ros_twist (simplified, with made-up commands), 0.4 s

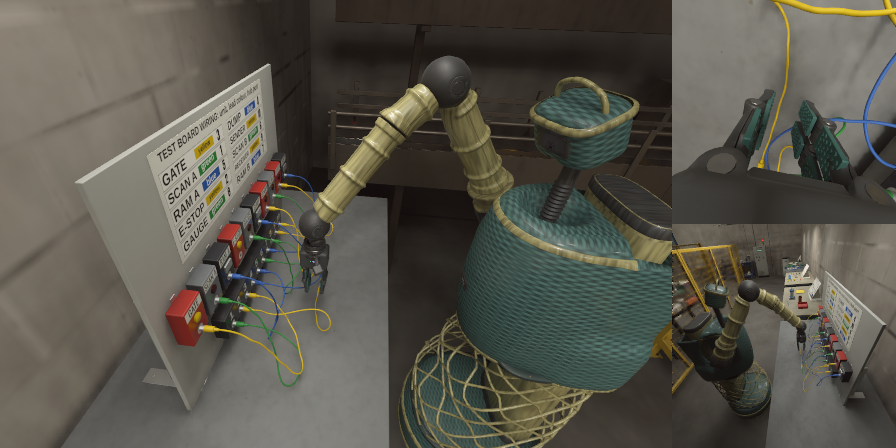R 657 25 76, 0 0 -100, 100 -3 0, 33. Base. Camera 539 746 831, 6 -81 -58, -100 -10 2

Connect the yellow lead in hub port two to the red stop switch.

twist: {linear: {x: -0.009, y: -0.008, z: -0.038}, angular: {x: 0.00, y: 0.00, z: 0.00}}
gripper: {position: 0.033}
cmd_vel: {linear: {x: 0.000, y: 0.000}, angular: {z: 0.000}}
